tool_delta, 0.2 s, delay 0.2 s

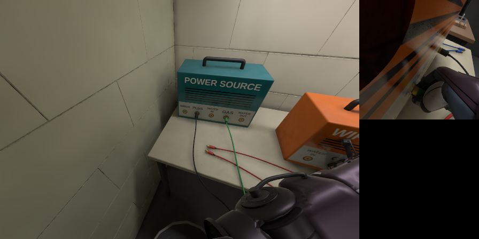R 655 512 231, -7 92 39, 96 17 -23, 0, tips 13 37 103, 19 45 105, 5 40 102, -9 36 47, -18 35 42. Base. Head -28 43. Camera 1360, 0 68 73, 100 0 0

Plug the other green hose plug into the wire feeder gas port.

R476488476501499499500t502516493i498488496m499496498r500500500l500500500
